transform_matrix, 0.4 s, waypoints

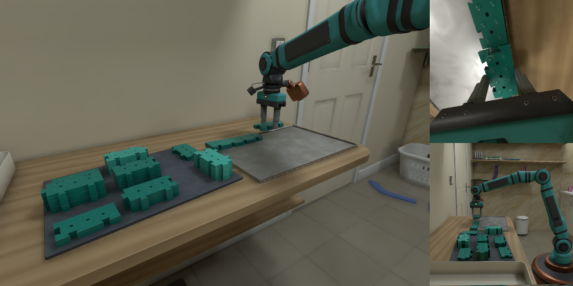R 782 -162 55, 0 1 -100, 100 -5 0, 55. Camera 177 508 316, 77 -52 -36, -57 -82 -2
matrix: 0.050 0.999 -0.004 0.782 0.999 -0.050 0.006 -0.162 0.006 -0.004 -1.000 0.055; gripper: 0.055

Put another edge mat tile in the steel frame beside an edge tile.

matrix: 0.056 0.998 -0.006 0.782 0.998 -0.056 0.002 -0.164 0.001 -0.006 -1.000 0.047; gripper: 0.047
